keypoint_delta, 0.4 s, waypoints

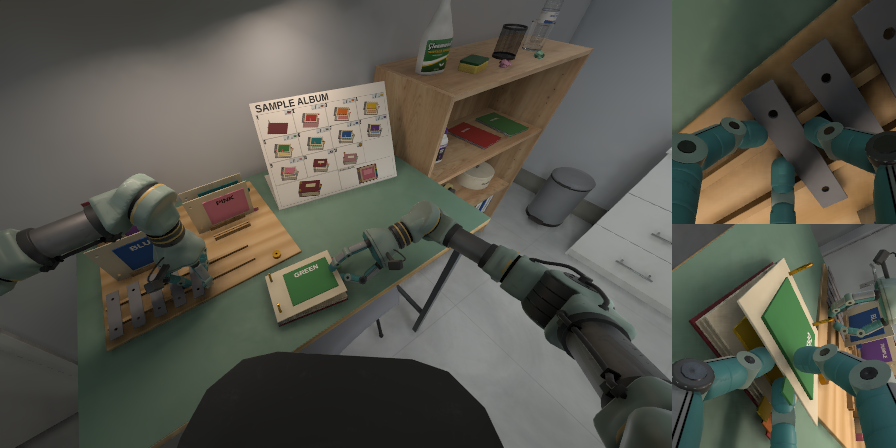R 3 517 343, -88 33 -34, -47 -53 71, 17, tips 0 -16 146, 14 8 147, -14 8 147. L -319 535 331, 0 100 0, -90 0 -45, 28, tips 0 25 147, 18 -11 146, -16 -10 146. Base. Camera 559, 0 73 69, 100 0 0

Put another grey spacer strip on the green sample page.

R559472525502504496497498504t500497501i503501500m498502500 L503474499512500511487500490t500492497i499504499m503506498 B500500500
